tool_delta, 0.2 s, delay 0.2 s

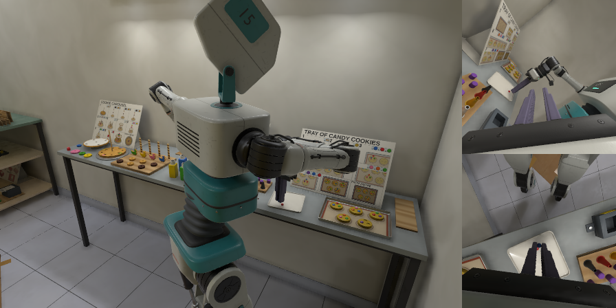R 222 646 1072, 1 100 0, -58 0 81, 11. L 21 487 1201, 79 1 -61, -28 -89 -37, 21. Base. Camera 688, 0 38 93, 100 -1 0

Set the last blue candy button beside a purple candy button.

R458437476500501518498 L500500500500500500500 B500500500
